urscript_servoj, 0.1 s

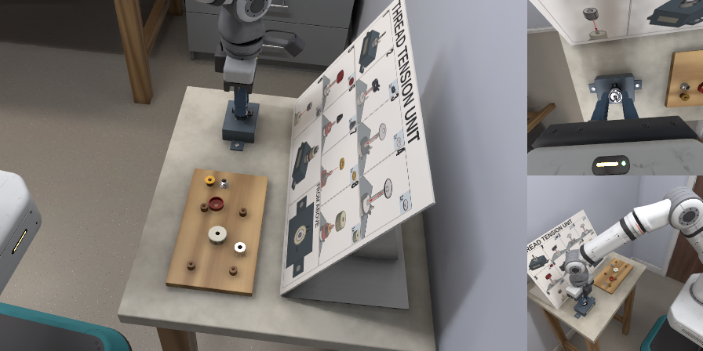R joints -46 36 89 0 55 40, 474 424 63, 0 0 -100, 10 -99 0, 23. Torso joints 453. Camera 630 -259 718, -10 62 -78, 98 21 5
servoj([-0.7981, 0.6261, 1.5467, -0.0007, 0.9638, 0.6970])
rq_move(202)
set_torso([0.453])

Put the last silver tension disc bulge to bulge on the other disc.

servoj([-0.7980, 0.6337, 1.5520, -0.0007, 0.9506, 0.6969])
rq_move(255)
